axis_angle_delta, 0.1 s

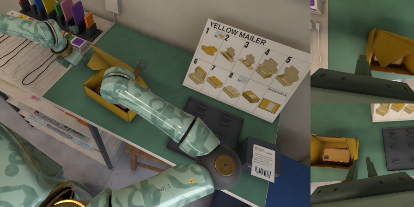R 497 -144 171, 50 1 -87, 22 -97 11, 24. L 521 152 111, 29 -12 -95, -7 -99 10, 0. Base. Camera 171 -353 747, 49 23 -84, 51 -85 7

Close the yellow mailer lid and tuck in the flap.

right position: 3.0 -0.4 4.6; rotation: -0.41 0.19 0.89 16.8; gripper: 3.0
left position: 2.2 0.8 0.0; rotation: -0.39 0.91 -0.15 9.1
base: 0.0 0.0 0.0
